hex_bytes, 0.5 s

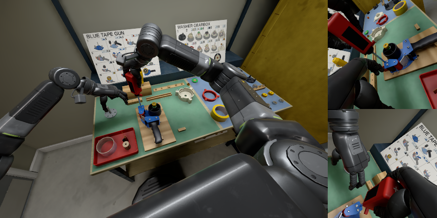R -135 331 418, -1 100 -3, -78 1 62, 35, tips 12 20 124, 22 70 125, 9 71 125, -11 44 56, -22 42 51. L -234 422 358, 0 100 0, -84 0 -55, 84, tips 15 3 125, 24 -97 126, 6 -97 125, -10 -40 66, -21 -39 60. Base. Head -22 51. Camera 578, 0 78 63, 100 0 0

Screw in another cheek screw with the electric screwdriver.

8048007FA7FD8287FFCC08008008008008008008008008008008008008008008008058037FD8008008001EC800800800800800800800800800800800800800800800800800800800800
